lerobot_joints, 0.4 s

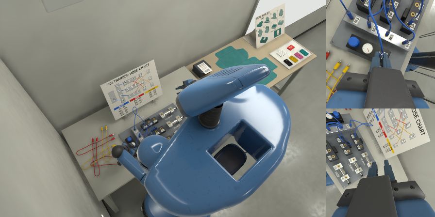R joints 31 -3 142 37 -109 -82, 434 -280 342, 60 30 -74, 79 -37 50, 22. L joints 9 -11 104 33 -93 -87, 387 138 87, 9 -54 -84, -99 -17 0, 11. Torso joints 789. Base. Camera -169 431 1586, 38 -37 -85, -65 -76 4
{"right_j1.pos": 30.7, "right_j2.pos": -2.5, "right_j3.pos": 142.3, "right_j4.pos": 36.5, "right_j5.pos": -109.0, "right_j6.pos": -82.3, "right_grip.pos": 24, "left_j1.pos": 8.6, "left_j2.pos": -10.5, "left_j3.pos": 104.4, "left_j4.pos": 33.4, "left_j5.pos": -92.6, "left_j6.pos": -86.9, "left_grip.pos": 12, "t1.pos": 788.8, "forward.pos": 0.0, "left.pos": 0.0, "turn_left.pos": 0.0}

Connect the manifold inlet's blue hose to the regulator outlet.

{"right_j1.pos": 30.7, "right_j2.pos": -2.5, "right_j3.pos": 142.3, "right_j4.pos": 36.5, "right_j5.pos": -109.0, "right_j6.pos": -82.3, "right_grip.pos": 24, "left_j1.pos": 10.3, "left_j2.pos": -10.3, "left_j3.pos": 101.6, "left_j4.pos": 36.3, "left_j5.pos": -91.3, "left_j6.pos": -89.7, "left_grip.pos": 0, "t1.pos": 788.8, "forward.pos": 0.0, "left.pos": 0.1, "turn_left.pos": 0.0}
